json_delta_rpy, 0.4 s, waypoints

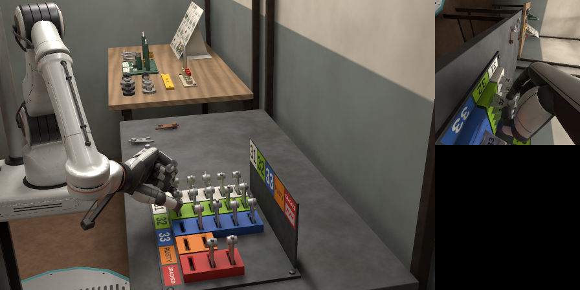R 408 -353 67, 84 3 -55, -1 100 5, 8, tips 24 45 154, 25 84 157, 9 64 89, -14 61 80, -31 59 72. Base. Camera 290 -1461 665, 17 91 -38, 98 -20 -2

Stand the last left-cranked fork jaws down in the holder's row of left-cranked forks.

{"arm": {"position": {"x": -0.2, "y": 0.6, "z": -5.0}, "grip": 0.00, "thumb": {"thumb_x": 0.3, "thumb_y": 1.0, "thumb_z": -0.5}, "index": {"index_x": 0.5, "index_y": -1.0, "index_z": -0.5}, "middle": {"middle_x": 0.0, "middle_y": 0.1, "middle_z": 0.0}, "ring": {"ring_x": -0.2, "ring_y": 0.3, "ring_z": -0.3}, "little": {"little_x": 0.9, "little_y": -0.6, "little_z": 0.1}}, "base": {"forward": -0.1, "left": -0.1, "turn_left": 0.0}}
